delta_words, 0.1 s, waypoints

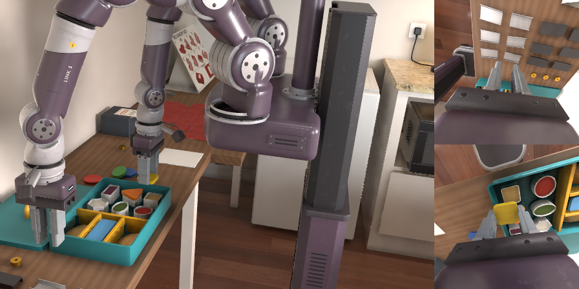R -147 577 1216, -1 100 1, -27 1 -96, 46. L -279 522 811, 1 100 0, -98 1 21, 24. Base. Camera 669, 2 37 93, 100 -6 0

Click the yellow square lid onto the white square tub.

R right 15 down 18 near 19 tipnear 1 ccw 1 close 10 L right 0 tipaway 0 B500501500
